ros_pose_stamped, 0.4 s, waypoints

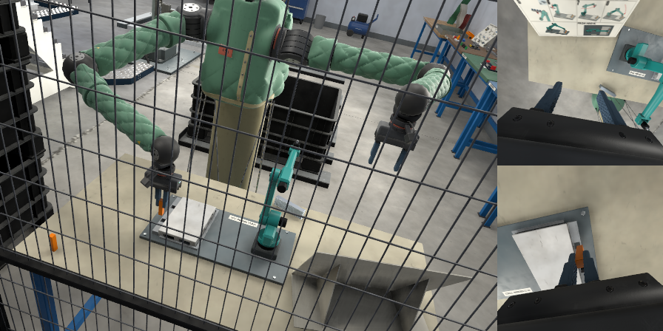R 782 -4 107, 1 0 -100, 3 -100 0, 13. L 636 640 402, 0 -1 -100, 0 -100 1, 66. Base. Camera 1680 410 929, -83 -14 -54, -27 95 17
right_pose: {position: {x: 0.7816, y: -0.0041, z: 0.1065}, orientation: {x: 1.000, y: 0.016, z: 0.003, w: 0.002}}
right_gripper: {position: 0.0128}
left_pose: {position: {x: 0.6360, y: 0.6397, z: 0.4022}, orientation: {x: 1.000, y: 0.001, z: 0.002, w: 0.003}}
left_gripper: {position: 0.0659}
base: {forward: 0.0000, left: 0.0000, turn_left: 0.000}

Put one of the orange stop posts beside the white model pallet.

right_pose: {position: {x: 0.7793, y: 0.0019, z: 0.0924}, orientation: {x: 1.000, y: 0.008, z: 0.004, w: -0.002}}
right_gripper: {position: 0.0005}
left_pose: {position: {x: 0.6355, y: 0.6382, z: 0.4032}, orientation: {x: 1.000, y: 0.001, z: 0.003, w: 0.003}}
base: {forward: 0.0000, left: 0.0000, turn_left: 0.001}
